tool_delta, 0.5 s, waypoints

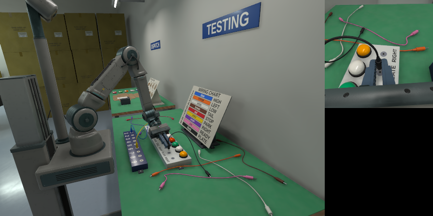R 3 439 821, 44 50 -75, -86 0 -51, 11. Base. Camera 514, -2 28 96, 100 6 0

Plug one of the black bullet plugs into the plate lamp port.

R487500508500499500490 B500500500
